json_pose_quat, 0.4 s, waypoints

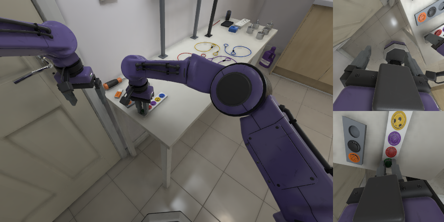R 561 65 29, 0 0 -100, -34 -94 0, 20. L 521 244 139, 0 0 -100, 0 -100 0, 94. Camera 127 -5 525, 64 -5 -77, -7 -100 0
{"right": {"position": [0.561, 0.065, 0.029], "rotation": [0.001, -0.985, 0.172, 0.000], "gripper": 0.020}, "left": {"position": [0.521, 0.244, 0.139], "rotation": [0.000, 1.000, 0.000, 0.000], "gripper": 0.094}}

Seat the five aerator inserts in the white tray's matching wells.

{"right": {"position": [0.561, 0.065, 0.023], "rotation": [0.002, -0.984, 0.176, 0.000], "gripper": 0.013}, "left": {"position": [0.521, 0.243, 0.139]}}
